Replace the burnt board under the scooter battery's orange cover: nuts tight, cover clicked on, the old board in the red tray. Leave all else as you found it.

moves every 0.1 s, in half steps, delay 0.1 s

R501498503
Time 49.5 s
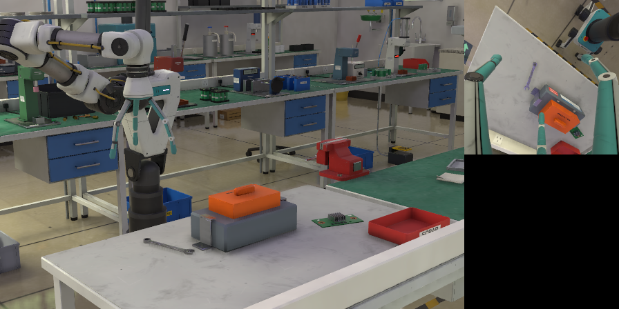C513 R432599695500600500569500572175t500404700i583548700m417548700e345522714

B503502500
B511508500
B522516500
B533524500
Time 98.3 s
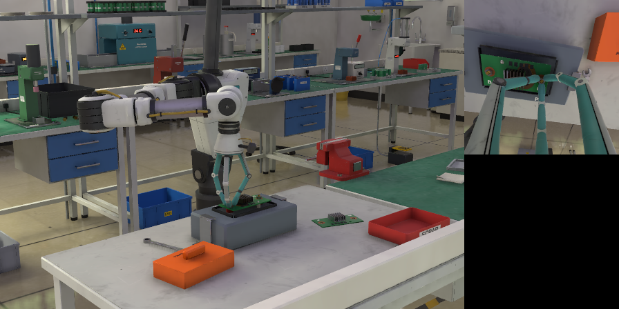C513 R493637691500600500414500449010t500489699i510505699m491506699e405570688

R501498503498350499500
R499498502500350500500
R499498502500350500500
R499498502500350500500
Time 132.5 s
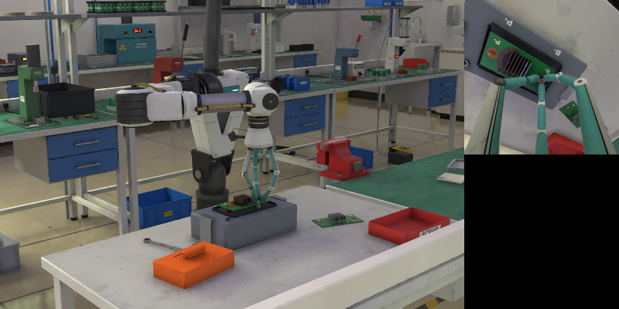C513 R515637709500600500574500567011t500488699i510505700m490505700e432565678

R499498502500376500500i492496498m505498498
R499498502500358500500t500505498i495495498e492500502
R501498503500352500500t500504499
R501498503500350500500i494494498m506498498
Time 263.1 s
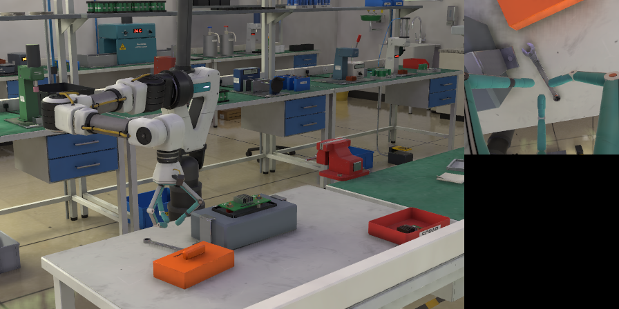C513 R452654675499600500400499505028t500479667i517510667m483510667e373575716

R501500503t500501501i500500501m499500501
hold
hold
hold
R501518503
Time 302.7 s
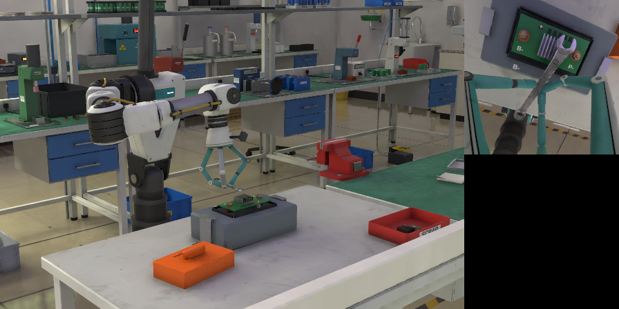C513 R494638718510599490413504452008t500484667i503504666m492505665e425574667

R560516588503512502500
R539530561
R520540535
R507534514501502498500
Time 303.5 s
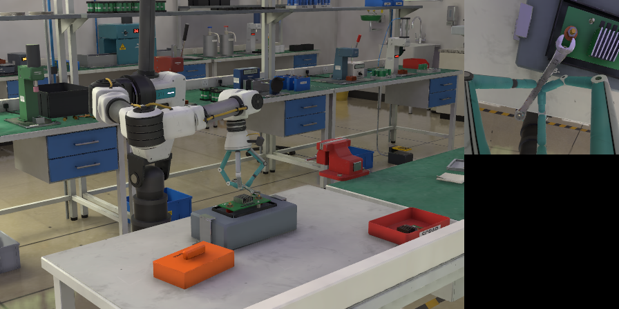C513 R504645731508599491409504458008t500483667i503504666m492505665e439578672

R500504500501502503500
R500508496501506503500
R502508494
R503504492
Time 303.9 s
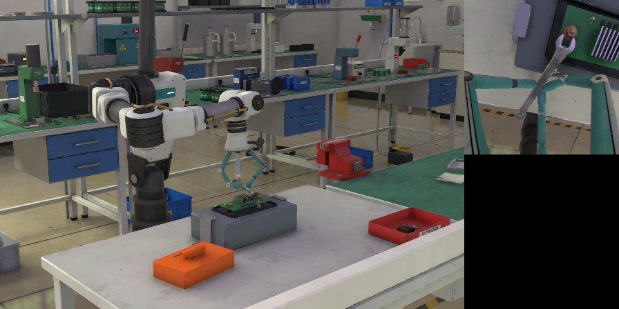C513 R504646731507599492408503460008t500483667i503504666m492505665e439579672

hold
R502500497
R506498502500504500500
R511498505500510500500
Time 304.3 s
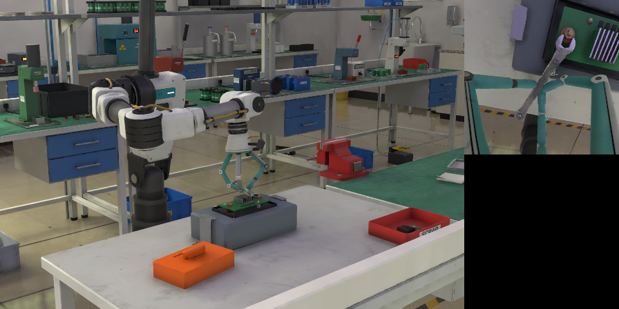C513 R504646730507599492408503461008t500483667i503504666m492505665e438579672

R521498511500522500500t500509495i497491496m500497499
R530498512499534502500
R536498514499544502500
R537498509500544500500
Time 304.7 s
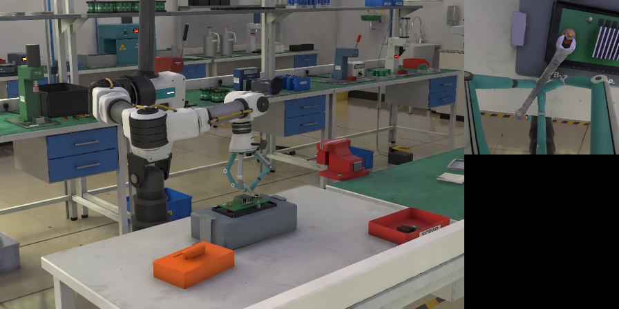C513 R508646731505599491403502475008t500484667i503504666m492505665e443579674

R527498506500534500500
R517498504498522499500
R508496503
R503496499
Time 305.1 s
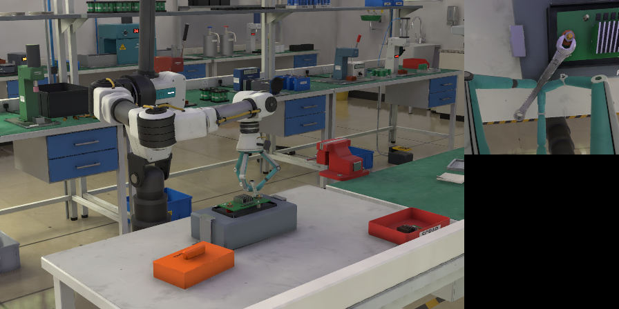C513 R511647731503599490401502490008t500484667i503504666m492505665e446579676

R502496494
R501498491
R501498491
R503498492
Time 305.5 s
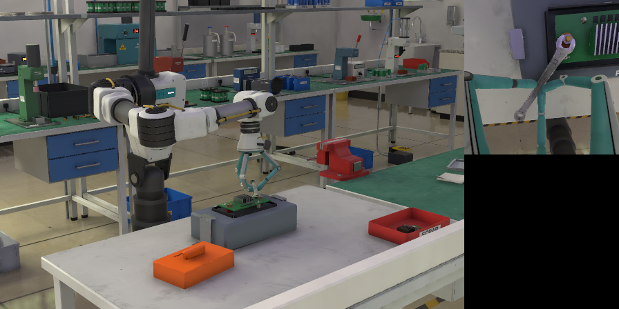C513 R512646730504599489400503491008t500483667i503504666m492505665e446579676

R507498497501504503500
R510498499501510503500
R509498504
R507498504501506503500
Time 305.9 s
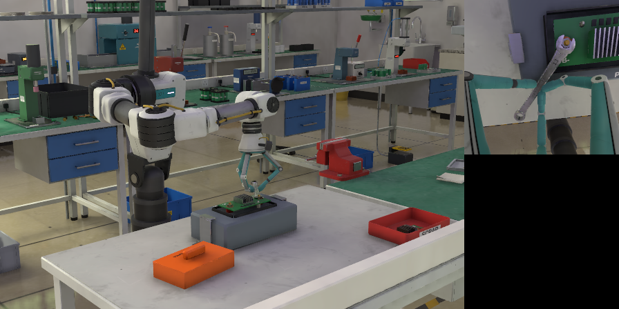C513 R513646729502599490400502493008t500484667i503504666m492505665e446579676

hold
hold
hold
hold
hold
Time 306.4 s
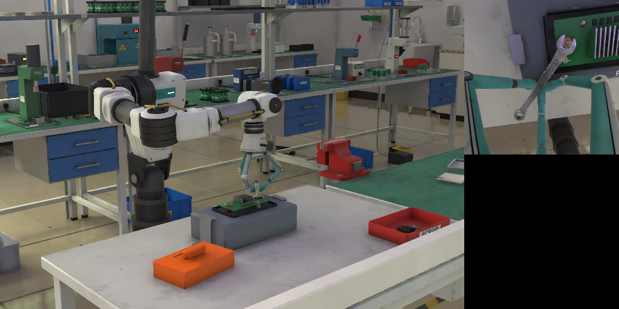C513 R513646729501600490400501495008t500484667i503504666m492505665e447579677

R501496503499502502500t500514491i492487492m505494497
R505496503500506504500t500520487i486484487m511491492
R515496503500518504500m512491492
R525498502500530504500t500519488
R532498502499542502500t500518489i487484489
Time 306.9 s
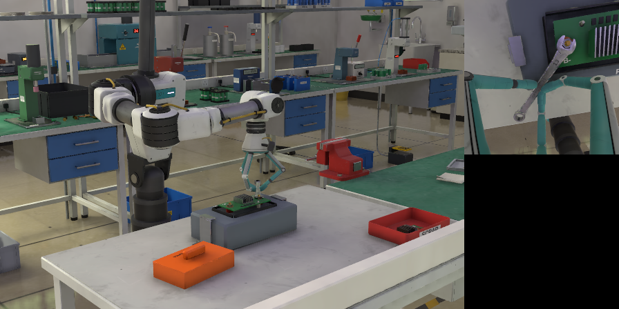C513 R515646729498600490400499502007t500485666i501504665m492504665e449579678

R536498499499548502500
R537498498499550502500
R538498493499550502500
R536498492501550503500
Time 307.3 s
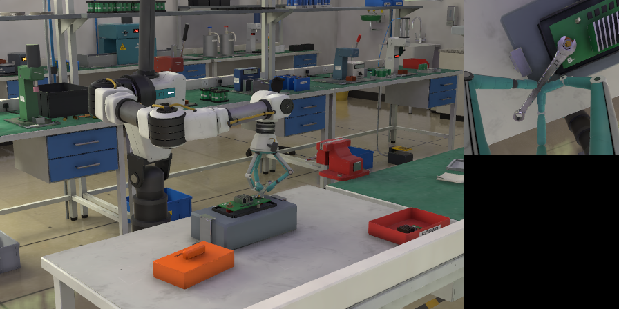C513 R520646728495599491404497528007t500485666i501504665m492504665e454580681

R535496489501550503500
R533496486501550503500
R534498484501548503500
R532498480501548503500
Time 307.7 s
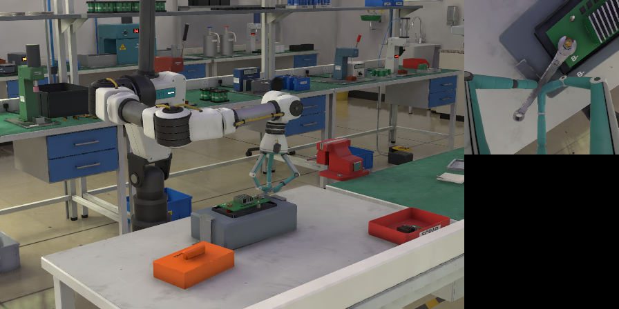C513 R525646726491599494415496553007t500485665i501504666m492504665e457580684

R530498479503548502500
R530498476503550502500i488483489m515491490
R528498475503550502500
R526498471502550501500
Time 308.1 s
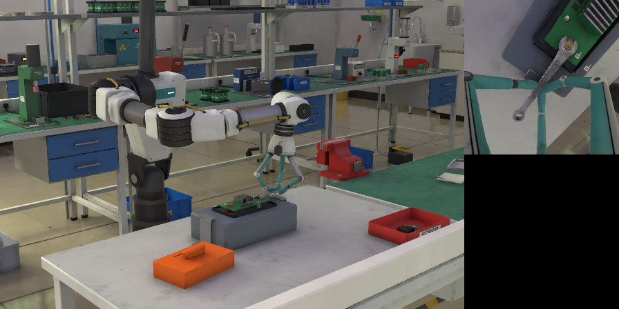C513 R530646723488599498432493573007t500485665i501505666m492505665e459581685

R524496470502550501500
R521496468503550502500
R520496465503550502500
R517498463503550502500
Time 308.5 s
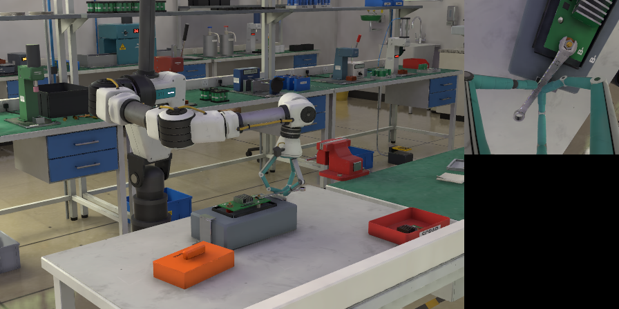C513 R533646719488599502452492587007t500485665i501505666m492505665e459581685

R515498462503550502500
R512498460503550502500
R508498458504550500500
R507496457503550499500
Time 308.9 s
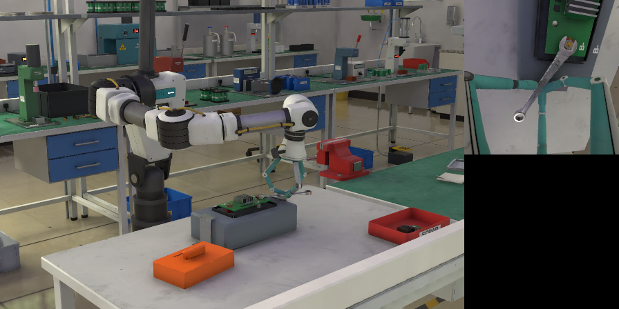C513 R535646715488599508477490597007t500486665i501506666m492506666e458582685

R502496456503550499500i488481487m515490489
R499496457504550500500
R496498455504550500500i488480486m513491490
R492498454504550500500
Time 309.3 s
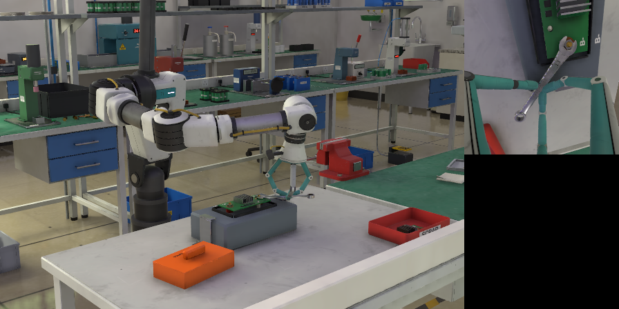C513 R535646709491599512503488599007t500487664i502506666m493506666e456583683

R490498456503548499500
R489498462503540499500
R491498470501528498500
R492498478500516500500t500515492i488479486m513491490
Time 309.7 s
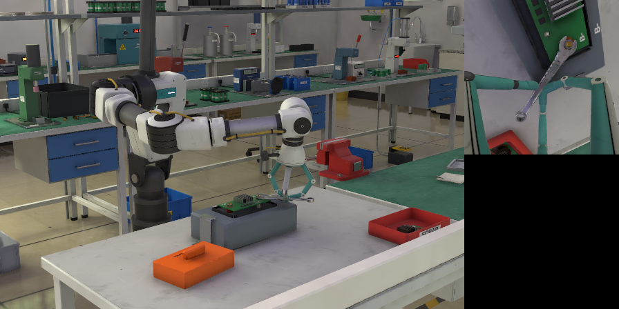C513 R535646704495599516528487595007t500487664i502507666m493507666e451584680

hold
R495498492493502503500
R498498499487500506500
R500498504481496507500
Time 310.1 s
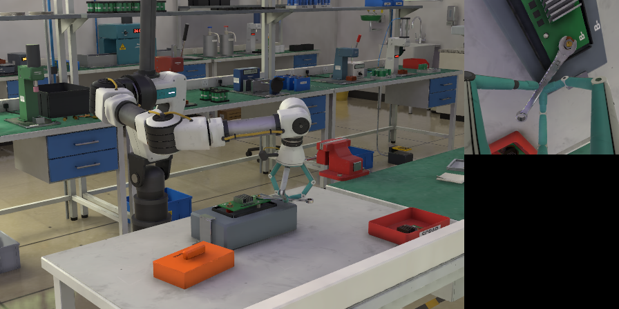C513 R535646704494599513531490595007t500487664i502507666m493507666e451584680

R501498510481494507500
R501496513484490506500t500514493i488478486m513491489
R502496516488488504500
R501496513492490502500t500515491i487481486m514490489
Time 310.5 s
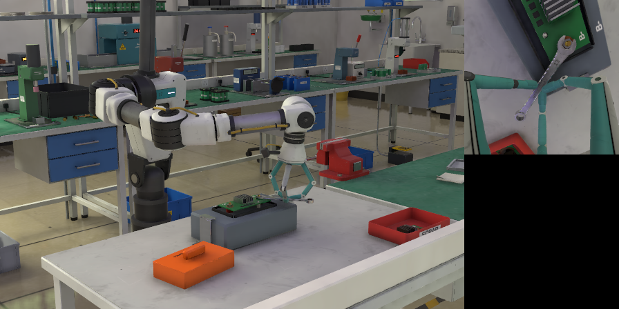C513 R535646704491599504528499596007t500485666i502505665m493505665e454582681

hold
hold
Rt500517490i488482488m514492490
hold
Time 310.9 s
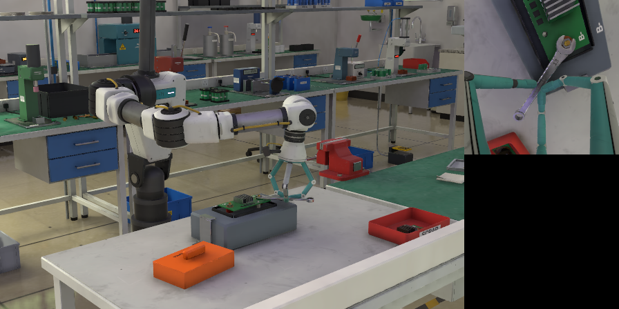C513 R535646705490600501525501597006t500484667i502504665m493504664e456580683

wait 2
Rt500516491i489483490m512493492
R501496503t500514492i492485492m510494494
R508496503t500512493i493487494m508496495
R515494503t500511494i494488495m507496496
R522494502t500510495i495489496m505497497
R527490503i496490496
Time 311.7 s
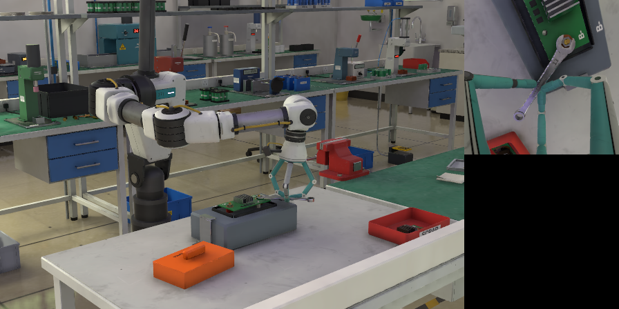C513 R536646705490600501525501597007t500483667i502504665m493504665e457580683

R527476503t500509495m504497497
R521460501500496500500m502499498
R494454494503478499500t500509496i497491497
R464458486504456498500
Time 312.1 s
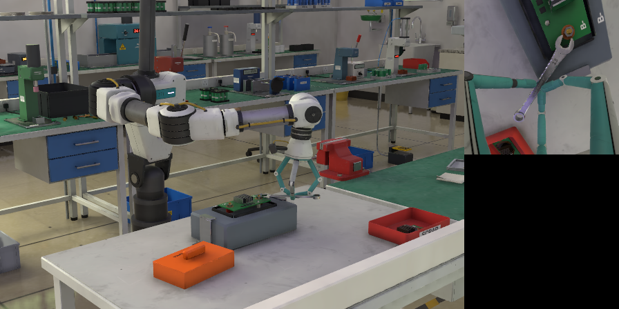C513 R540642705490599501524501597007t500483667i502504666m492504665e460577686

R430470479505434496500m504498498
R407484471507420497500
R395492470507410497500
R390496467507406497500
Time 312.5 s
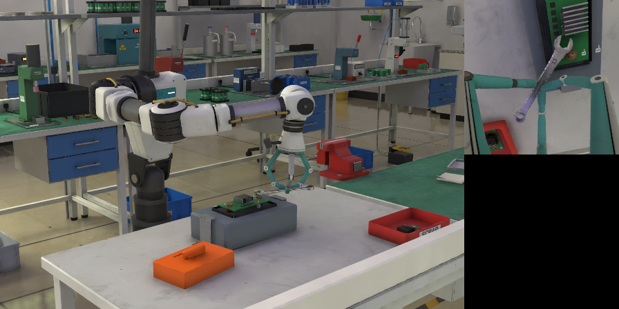C513 R532638702492600501496499600008t500483667i502504666m493505665e452576680

R389498469507406497500
R389498469507406497500m502498499
R391498470507406497500
R391496470506406499500
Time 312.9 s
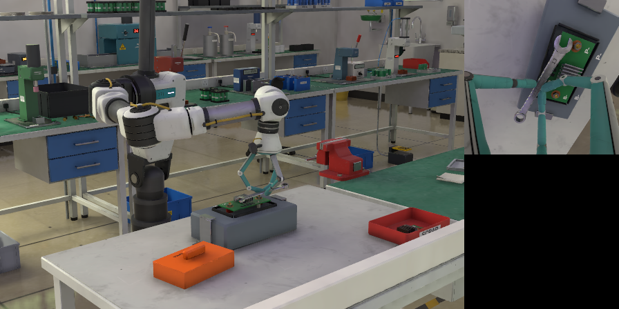C513 R513638695494600500442496582008t500483667i502504667m492505665e431578669

R391496470506406499500
R392496468506406499500
R390498467504404498500
R390498467504404498500
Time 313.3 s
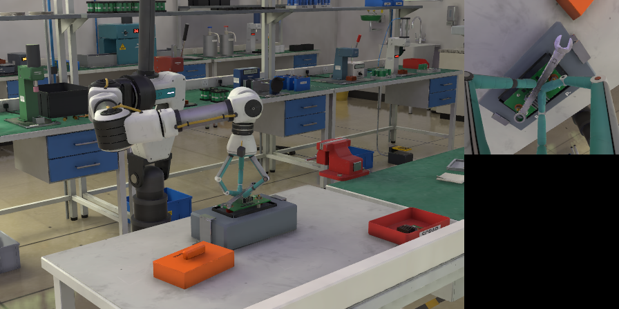C513 R498638691495600500413495548008t500483667i502504667m492505665e418578665

R389498469504404498500
R391496470504406498500e376492496
R391496470504406498500
R392496468502406497500i498492497m502498498
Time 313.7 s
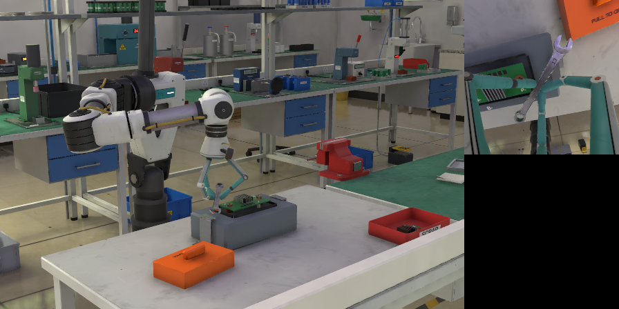C513 R479638685497600500400497492008t500483667i502504667m492505665e394577663

R390496467502404497500
R390498467501404498500
R391504470501406498500
R397514472499410497500
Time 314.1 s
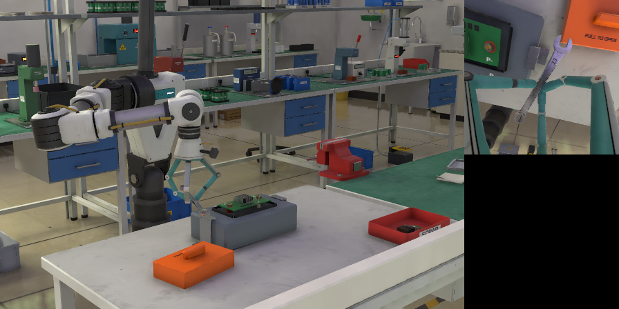C513 R462638679499600500417499444008t500483667i503504667m492505665e373576666

R415542476501426498500
R439570484500446500500
R465596492500468500500
R485608497
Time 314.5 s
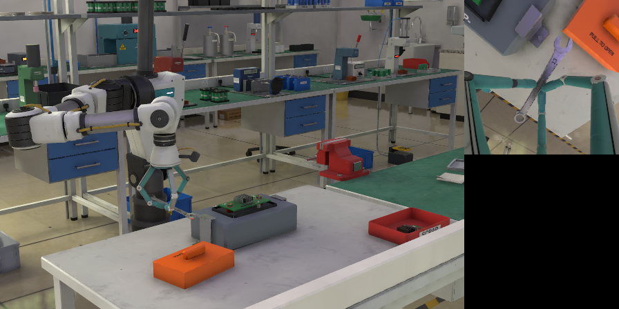C513 R449645675500600500445500417008t500483667i503504667m492505665e360578670

R494606501
R498596503e498520503
R501574503e499512502
R501552503
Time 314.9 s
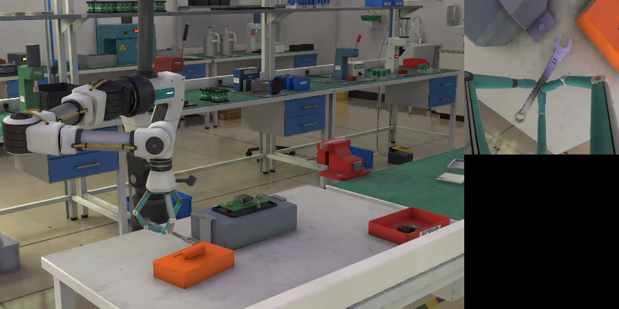C513 R448662675500600500448500414008t500483667i503504667m492505665e360581671

R501536503
R499528502m502497498
hold
hold
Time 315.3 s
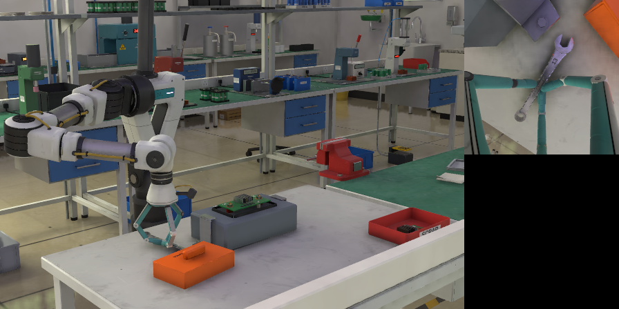C513 R448669674500600500448500414008t500483667i503504667m492505665e360583671

hold
R501498503
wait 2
R501498503t500504498i499496499m501498499
Rt500499500i499500500m501500500
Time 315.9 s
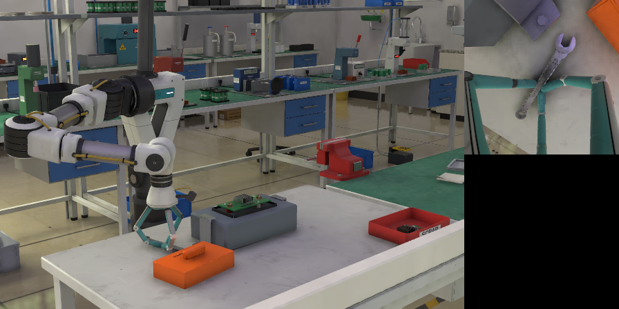C513 R448670674500600500448500414008t500483667i503504667m492505665e360583671

Ri501500500m499500500
Rt500499500i502500500m498501500
Rt500498500i502500500m498501500
Rt500497500i503501500m497501500
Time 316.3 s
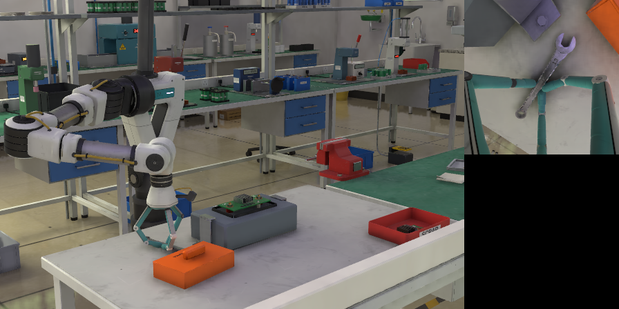C513 R448670674500600500448500414011t500482667i504505667m491506665e360583671

Rt500494500i510504500m494503501
Rt500494500i512505500m494503501
Ri509503500
Rt500498501m498501501
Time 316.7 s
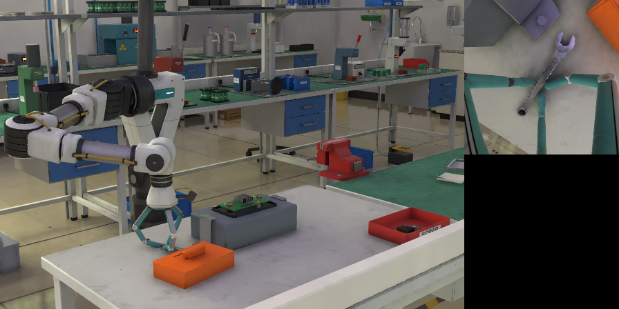C513 R448670674500600500448500414025t500476667i513509667m486508666e360583671

R501484503
R501460503
R501426503t500501500
R500392504t500504499
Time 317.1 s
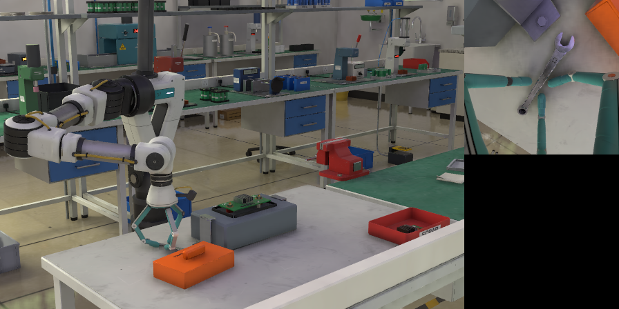C513 R448668674500600500448500414030t500474668i517510667m484509667e360582671

R508376491t500505499
R521380471500504500500t500505500
R539408440499508502500t500495500i507504500m492504500
R559448412499514502500t500492500i508504500m492505500
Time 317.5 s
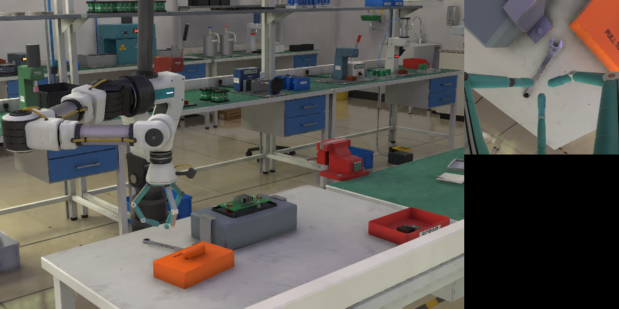C513 R449649672501600500448500415027t500480667i517510667m484509667e361578670

R572480392499516502500t500493500e574500474
R580498380500518500500e583504475
R579504377500516500500e589504477
R577506381498516499500e590504479
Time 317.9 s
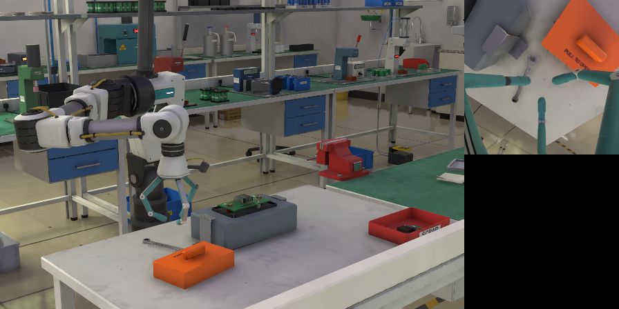C513 R459645658500600501441500419044t500472667i524514667m476514667e371578667

R568506394498514499500
R557506415497512498500
R540500442497510498500
R522498469
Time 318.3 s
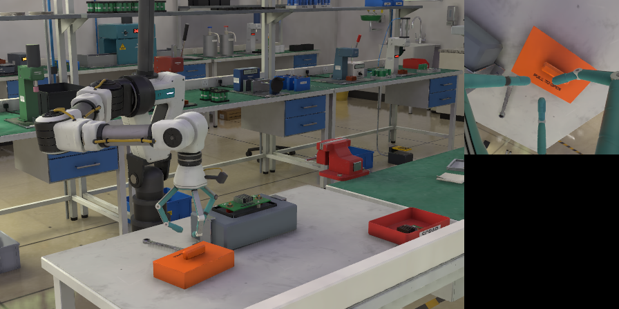C513 R470647640500600501435501424044t500471667i524514667m476514667e385579664

hold
R504498498497500501500
hold
hold
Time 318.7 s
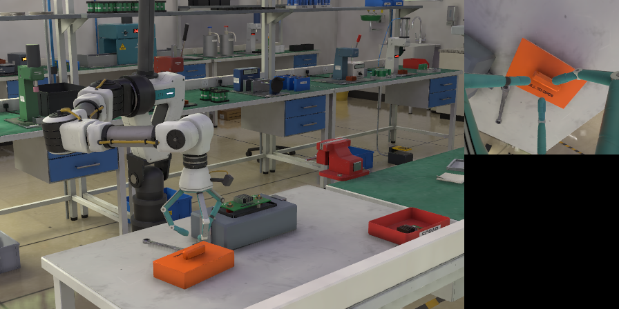C513 R473647636500600500433500426044t500471667i524514667m476514667e388579663

hold
R498516503
R500534504
R500552504
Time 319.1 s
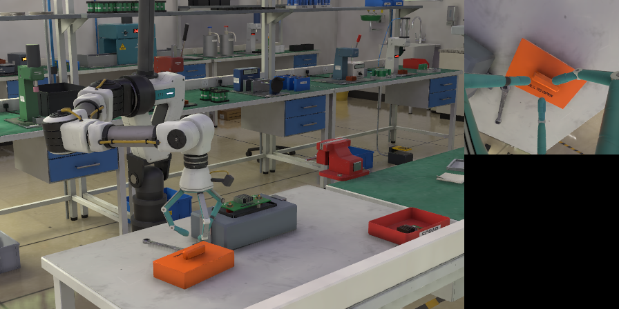C513 R473647636500600500433500425044t500471667i524514667m476514667e388579663

R501556503
R501550503
R499540502
hold
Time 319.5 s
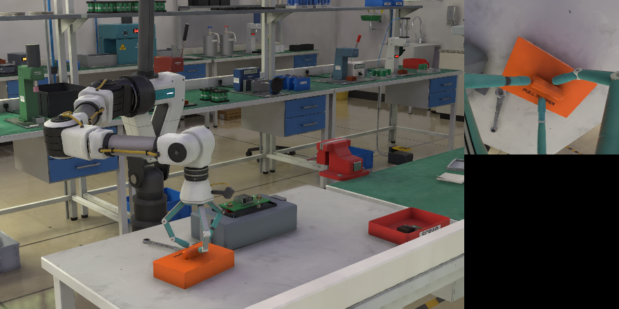C513 R473656636500600500433500425044t500471667i524514667m476514667e388582664

hold
R501502503
Rt500503500i498499500m502499500
Rt500505500i496498500m504497500
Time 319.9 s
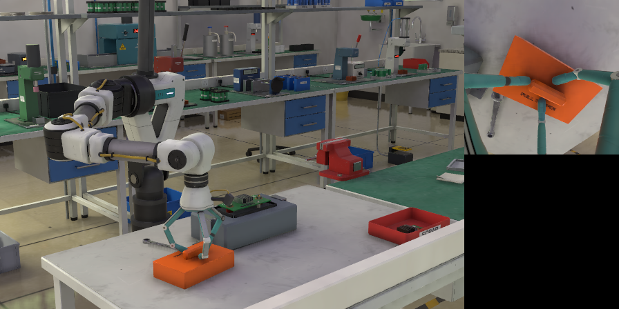C513 R473659636500600500433500425044t500472667i524514667m476514667e388583664

Ri496498500
Rt500498500i496498500m504498500
Ri496498500m504498500
Ri496498500m504498500
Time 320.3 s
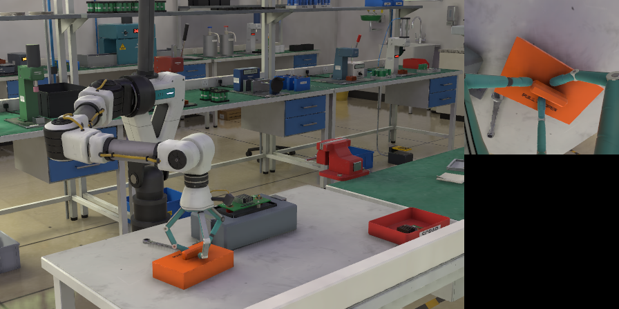C513 R473659635500600500433500425034t500474667i519511667m481511667e388583664

Ri496498500m504498500
Rt500499501i496498500m504498500
Ri496498500m504498500
Ri496498500m504497500
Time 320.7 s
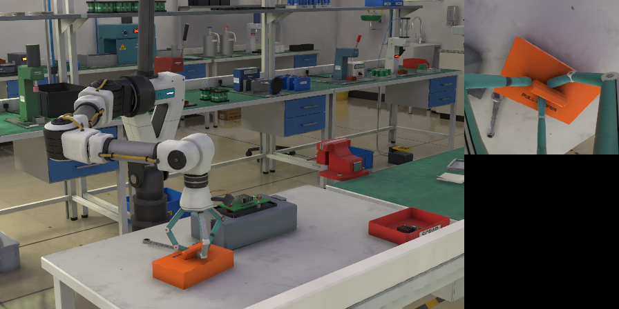C513 R473659635500600500433500425027t500473667i514508668m486508668e388583664

Rt500501500i498499499m502499499
Rt500505498i494497497m506497497
R500498504t500509496i490494494m510494494
Rt500509496i489494493m511494493
hold
Rt500507497
Ri488495494m512495494
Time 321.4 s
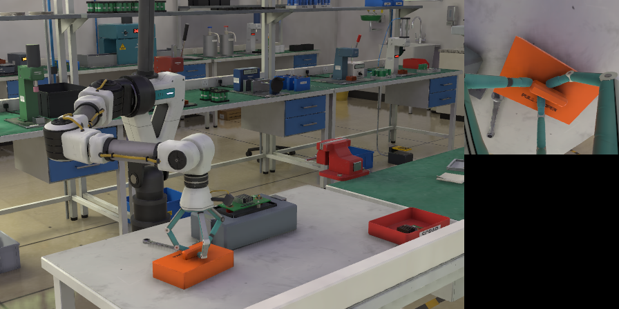C513 R473659636500600500433500425025t500476666i514507667m486507667e388583664

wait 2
R501478503
R501456503
R501420503
R501390503
R501366503
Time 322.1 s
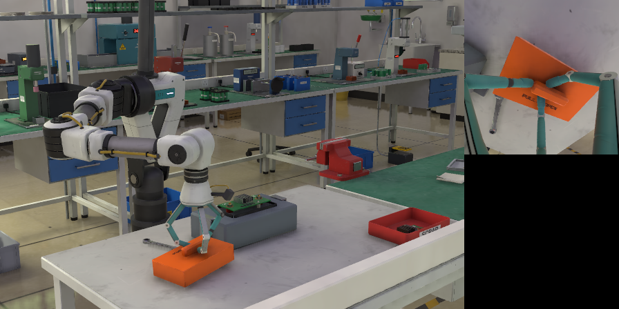C513 R473652636500600500433500425023t500478664i514507667m486507667e388580663

R503356509t500503499i487496493m513496493
R518372538
R534400572500504500500
R551438605500506500500
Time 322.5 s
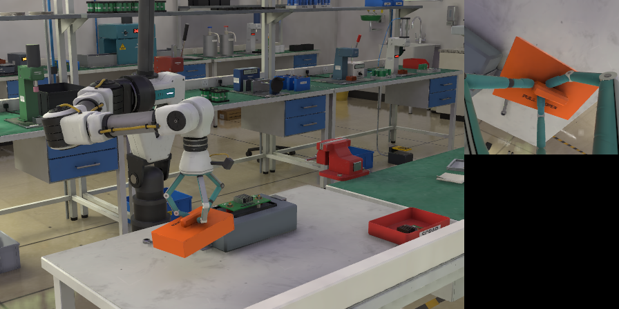C513 R474632638500600500433500426022t500479664i514507667m486507667e390573663

R562470626502508501500e544490498
R567490636502508501500t500502500i486497492m514497492
R569498640502508501500
R571500641500510500500
